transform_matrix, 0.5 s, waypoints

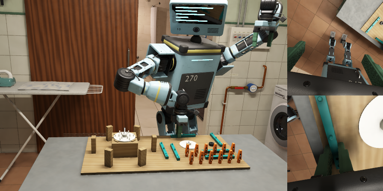R 316 -286 887, 0 0 -100, 95 -32 0, 13. L 404 154 1373, 0 0 -100, 0 -100 0, 110. Base. Camera 1293 -1052 1445, -84 47 -27, 47 88 4
right matrix: 0.323 0.946 0.003 0.316 0.946 -0.323 -0.003 -0.286 -0.002 0.004 -1.000 0.887; gripper: 0.013
left matrix: 1.000 0.002 0.001 0.404 0.002 -1.000 -0.002 0.154 0.001 0.002 -1.000 1.373; gripper: 0.110
base: 0.000 0.000 0.000

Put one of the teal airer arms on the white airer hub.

right matrix: 0.427 0.904 0.004 0.324 0.904 -0.427 -0.003 -0.320 -0.001 0.005 -1.000 0.922; gripper: 0.000
